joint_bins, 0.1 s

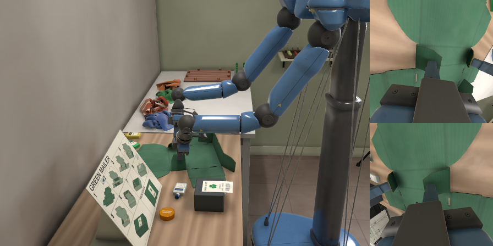R joints 0 31 56 26 -82 -8, 633 -119 55, 9 43 -90, 13 -90 -41, 0. L joints -7 25 65 23 -79 7, 619 63 57, 16 -41 -90, 0 -91 41, 0. Torso joints 740. Base. Camera 617 1571 871, -2 -92 -39, -100 4 -4

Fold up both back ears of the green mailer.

126 130 120 128 135 127 0 126 130 119 128 135 127 0 128 128 128 128
